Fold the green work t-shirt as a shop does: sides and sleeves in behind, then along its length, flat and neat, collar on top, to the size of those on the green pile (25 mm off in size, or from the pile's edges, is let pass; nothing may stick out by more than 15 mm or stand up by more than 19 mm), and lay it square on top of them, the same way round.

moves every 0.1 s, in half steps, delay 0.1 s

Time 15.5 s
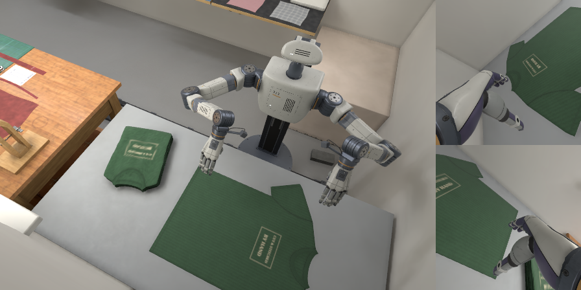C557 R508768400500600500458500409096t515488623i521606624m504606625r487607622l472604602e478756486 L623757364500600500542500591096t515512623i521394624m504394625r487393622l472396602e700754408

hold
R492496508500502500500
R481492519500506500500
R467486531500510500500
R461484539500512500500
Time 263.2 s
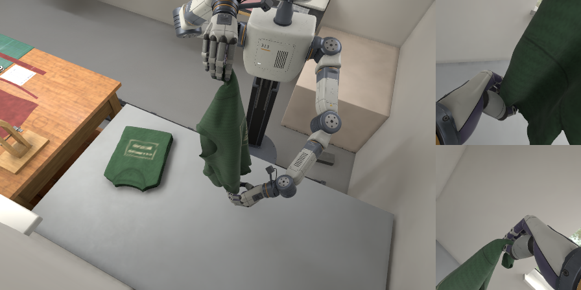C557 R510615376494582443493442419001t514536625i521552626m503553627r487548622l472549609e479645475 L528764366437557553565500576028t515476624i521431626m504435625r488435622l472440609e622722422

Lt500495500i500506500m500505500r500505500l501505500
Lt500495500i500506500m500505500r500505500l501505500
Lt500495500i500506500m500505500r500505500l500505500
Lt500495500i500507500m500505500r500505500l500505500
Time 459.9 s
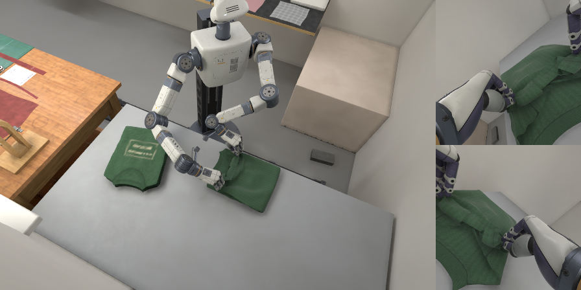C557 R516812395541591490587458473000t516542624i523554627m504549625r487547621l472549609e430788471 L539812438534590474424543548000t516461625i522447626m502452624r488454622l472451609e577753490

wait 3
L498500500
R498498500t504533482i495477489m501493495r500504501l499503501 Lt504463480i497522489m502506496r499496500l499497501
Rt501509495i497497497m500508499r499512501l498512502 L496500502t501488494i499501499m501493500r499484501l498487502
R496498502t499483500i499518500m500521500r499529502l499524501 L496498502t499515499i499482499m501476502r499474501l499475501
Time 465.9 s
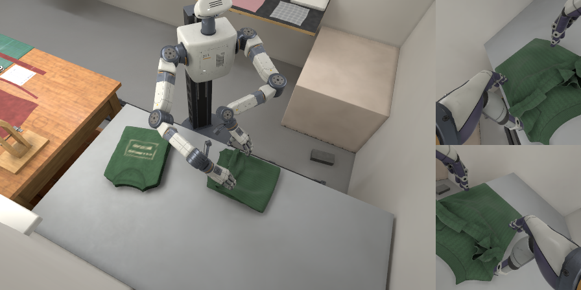C557 R520801395506600507595497469096t515488623i521604625m504606625r487606621l472604602e445768458 L541802438499600491415504553096t515512623i521394624m504394625r487393621l472397603e587750506

R526502493506500516500 L522506491506500516500
R524504495506500514500 L522506491506500514500
R524502495506500512500 L518504491506500512500l500500501
R520504495504500512500 L516504494506500510500l500501501
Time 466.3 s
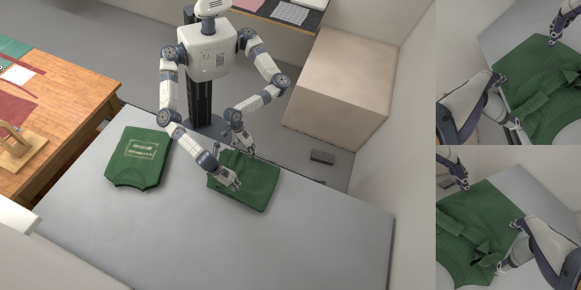C557 R524802393496599512595508469096t515488623i521604625m504606626r487607621l471604602e455762456 L545803436488599496416492553096t515512623i521394624m504394625r487393621l472396602e591751508

R516504496504500510500 L512506496504500510500l500500501
R508514498 L508516498l500499500
R502524500 L502528500
R498538502 L498540500e498514502
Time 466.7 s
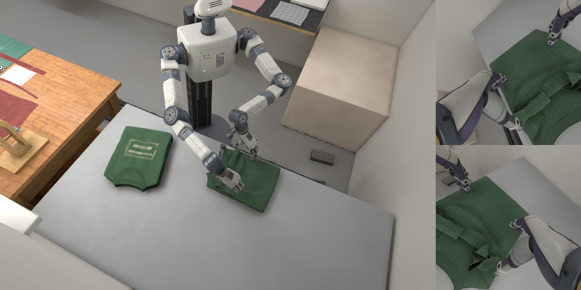C557 R527804393490598515594514470096t515488623i521604625m504606626r487607621l471604602e461760456 L547805436483598499416486553096t515512623i521394624m504394625r487393621l472396602e593753509

R498542500 L498542500
R498540500 L498540502
R500534500 L498536502
R500520500 L500520500
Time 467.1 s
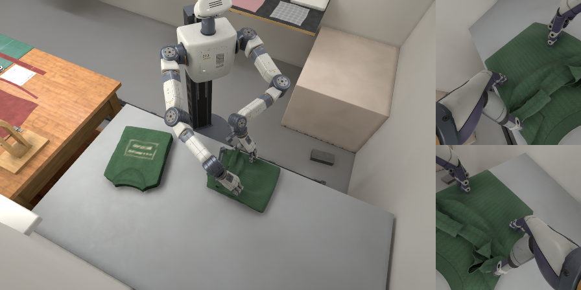C557 R527812393490598515594514470096t515488623i521604625m504606626r487607621l471604602e461763457 L546813436483599499416486553096t515512623i521394624m504394625r487393621l472397603e592757510

L500508500
hold
hold
hold
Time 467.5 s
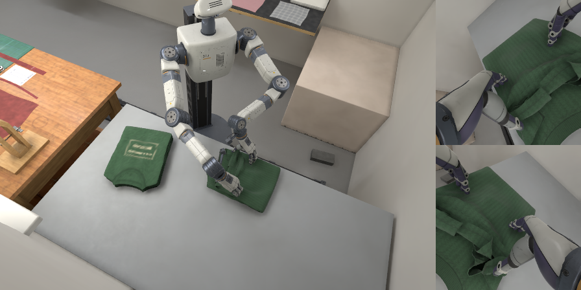C557 R527813393490598514594514470096t515488623i521604625m504606626r487607621l471604602e462764458 L546815436483599498416486553096t515512623i521394624m504394625r487393621l472397603e592757510

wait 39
R494500504 L494500502
R486500506 L488500504
R480502509 L480500509
R478502509 L478500509
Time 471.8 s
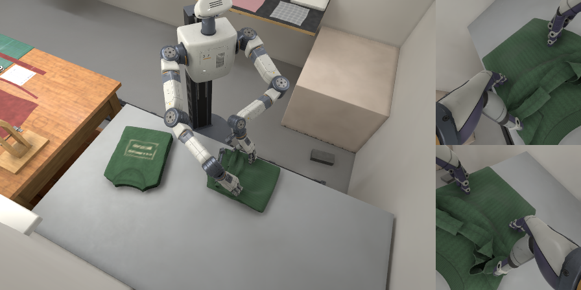C557 R525813394490598514594514470096t515488623i521604625m504607625r487607621l471604602e458766458 L545815436483599498416486553096t515512623i521394624m504394625r487393621l472397603e591757509

R476500511 L476500511
R476500511 L476500511
R474500511 L474500513
R472502513 L472500513
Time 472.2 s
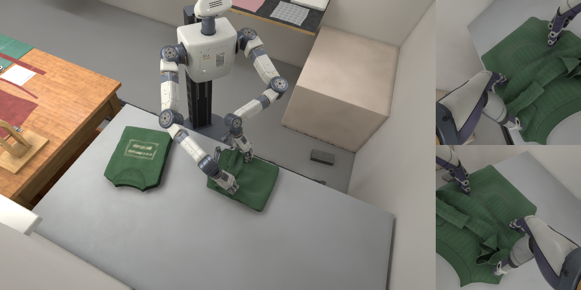C557 R520813396490599514594514470096t515488623i521604625m504607625r487607621l471604602e451769458 L540815439483599498416486553096t515512623i521394624m504393625r487393621l472397603e589758508

R470502513 L470500513
R470502515 L468500513e486498492
R468502515 L468502513e486496492
R466500515 L468500515
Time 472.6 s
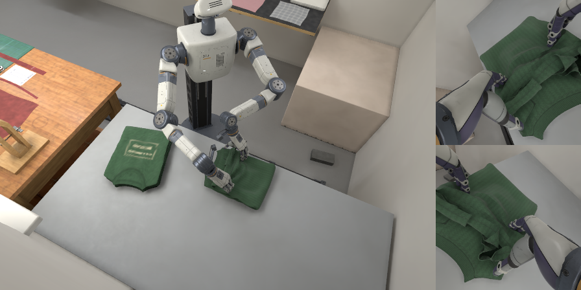C557 R514814399490599514594514470096t515488623i521604625m504607625r487607621l471604602e443772460 L534815441483599498416486553096t515512623i521394624m504393625r487393621l472397603e586758507

R466502515 L466500517
R468502515e458504507 L468500515
R466502515 L468502515
R466500515 L466502515
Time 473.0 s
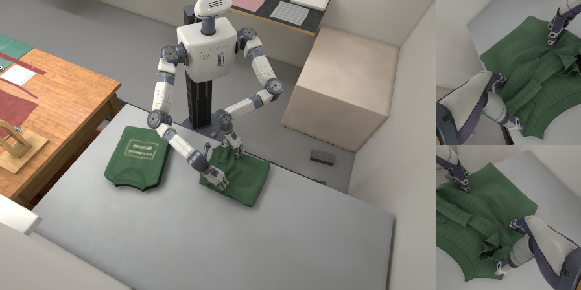C557 R508814402490599514594514470096t515488623i521604625m504607625r487607621l471604602e435773461 L528815445483599498416487553096t515512623i521394624m504393625r487393621l472397603e582759506

R466502515 L466500515
R468502515 L466500515
R468502515 L468500515
R468502515 L468502515
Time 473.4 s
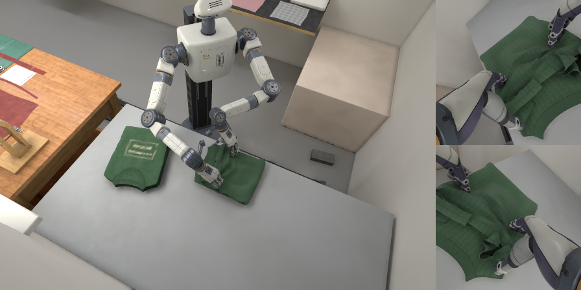C557 R501814405490599514594513470096t515488623i521604625m504607625r487607621l471604602e427774463 L521815448483599498416486553096t515512623i521394624m504393625r487393621l472397603e578761505

R470502513 L470500513
R470500513 L472500513
R472500513 L474500511
R474500513 L474502513
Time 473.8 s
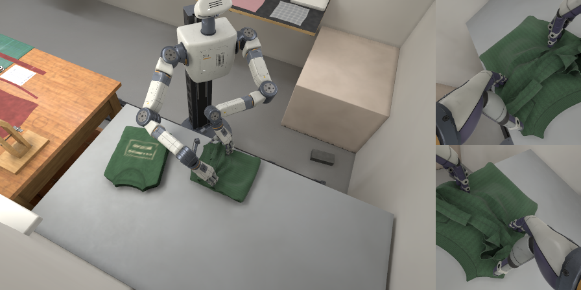C557 R495814408490599514594514470096t515488623i521604625m504607625r487607621l471604602e421775466 L515816451483599498416486553096t515512623i521394624m504393625r487393621l472397603e575762504

R478502511 L476502511
R478502509 L478500511
R480502509 L480500509e488496496
R482502509 L484500506
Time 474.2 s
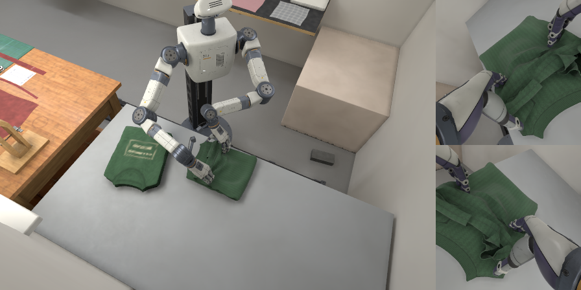C557 R490815410490599514594514470096t515488623i521604625m504607625r487607621l471604602e416775468 L510816453483599498416486553096t515512623i521394624m504393625r487393621l472397603e571762503

L490500504
hold
Rm500499500
R500500500
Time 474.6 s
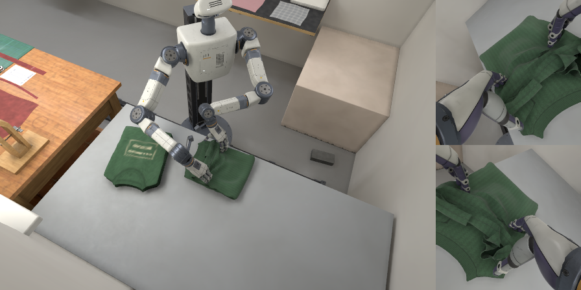C557 R489815411490599514594514470096t515488623i521604625m504607625r487607621l471604602e415775468 L509816454483599498416486553096t515512623i521394624m504393625r487393621l472397603e570762503

hold
hold
Lm501501500
hold
hold
Lm500501500
hold
hold
hold
hold
hold
hold
Lm499501500
hold
hold
hold
hold
hold
Lm501500500
hold
hold
hold
hold
hold
hold
hold
hold
hold
hold
hold
Lm499500500
hold
hold
hold
Lm501500500
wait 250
Rt500503501i500499500m500499500r500498500l500499500
R500494500500502502500t500517502i500488501m500488500r500487500l501491505 L502494498500504500500
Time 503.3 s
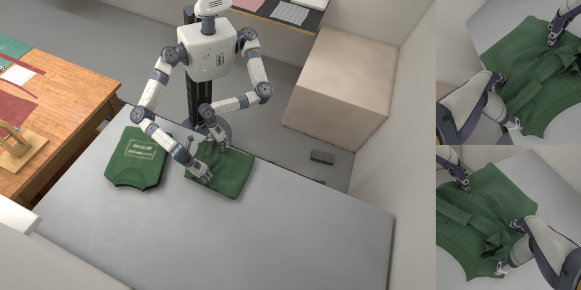C557 R489815411490599514594514470096t515488623i521603625m504606625r487607621l472604602e415775468 L509816454483599498416486553096t515512623i521394624m504393625r487393621l472397603e570762503

R502488498 L504486498500510500500
R502484498t500512500m500488500r500487500 L506480498500514500500
R502484498t500501500i500503499m500499500r500496500l500496502 L508480498498514500500
R502482498t501515500i500493500m500494500r500495500l500495502 L510478496498514500500
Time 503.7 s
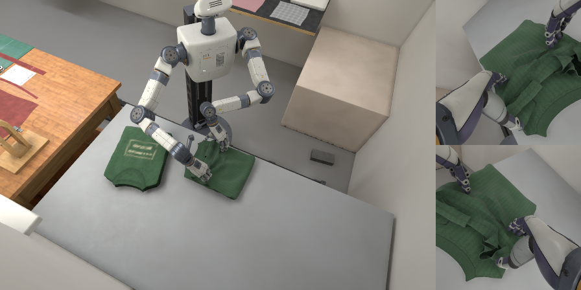C557 R489812411490598514594515469074t515504625i521593626m504593625r487592621l473594607e416774468 L510812453483599499421487560096t515512623i521394624m504393625r487393621l472397603e573760503

R502480496500502502500t500505500i500499500m500499500 L512478494498516500500
R502478496t501520498i500491500m500494499 L516478490498518500500
R502478494500502502500t500492499i500500499m500498500r500500501l500501500 L518480489498518498500
R502476492r500501500l500501500 L520480487498520498500
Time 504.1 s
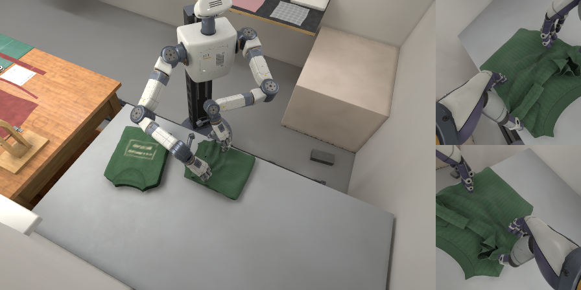C557 R489808410489598515593515468056t516517624i521587626m504589625r487589621l472591609e416772466 L513808451483599500428488569096t515512623i521394624m504393625r487393621l472397603e578757503

R502476492500502500500 L522482485498520500500
R502476490500502500500 L523482481498520500500
R502476488500502502500 L525484481498522500500e530476507
R502476484500502502500 L525488479498524498500e530480509
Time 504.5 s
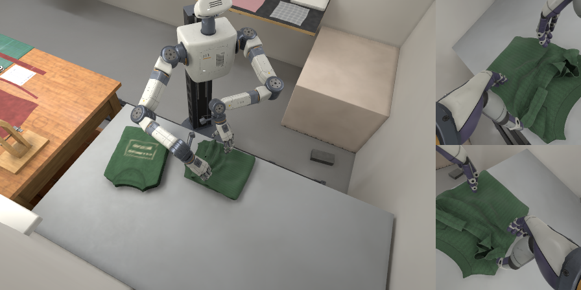C557 R489803408488598515593516466070t515504624i521589625m504589625r487590621l472591608e418770464 L517804448484599501440489579096t515512623i521394624m504393625r487393621l472397603e584753505

R504480484500502502500 L525490477498524498500e530484511
R512488488500502502500 L527490473498522500500
R522496495500502502500 L527492473498522500500
R528504505500502502500 L527494473498524500500
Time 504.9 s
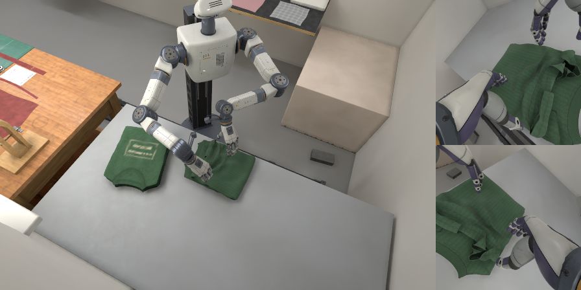C557 R491800405487598515592517465070t515504624i521589625m504589625r487590621l472591608e422768462 L523802443485599502453491588096t515512623i521394624m504393625r487393621l472397603e590750507

R528506511500502502500 L527494473496526500500
R524508515 L527496471496524500500
R525510519500502502500 L527498469496524498500
R525510519 L525500469498526498500
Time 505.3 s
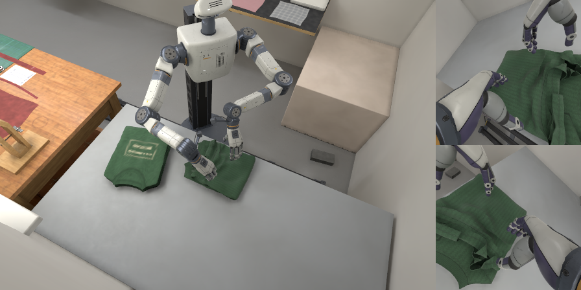C557 R497801408486598515591519464070t515504624i521589625m504589625r487590621l472591608e424770462 L528802437486599503470493595096t515512623i521394624m504393625r487393621l472397603e594750510

R525508519500502500500 L523500469498526500500
R523508519500502500500 L523502469498524500500
R523508521500502502500 L523504469496524500500
R521508519500502502500 L523504467496524500500e506498504
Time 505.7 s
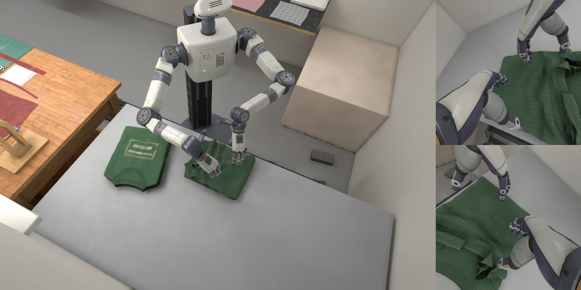C557 R502803412486598515591519463070t515504624i521589625m504589625r487590621l472591608e425771463 L533802431487599504487494599096t515512623i521394624m504393625r487393621l472397603e597750511

R521508519500502502500 L521504467496524500500e504496502
R521508519502502502500 L519506467498524498500
R521510521502502502500 L519508469498524498500
R521508519 L517508469496522500500
